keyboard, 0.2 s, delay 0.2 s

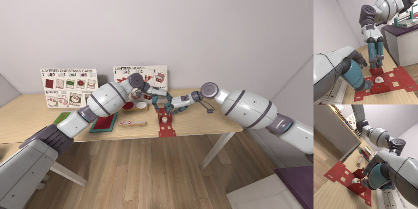R 92 478 468, -33 92 23, -94 -31 -12, 13, tips 22 42 153, 29 75 154, 6 76 155. L 45 473 514, 25 96 -11, -94 21 -27, 56, tips 22 -21 153, 30 -98 155, 6 -98 154. Base. Head -3 41. Camera 576, 0 66 75, 100 0 0

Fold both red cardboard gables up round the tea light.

R> a1 z2 L> z2
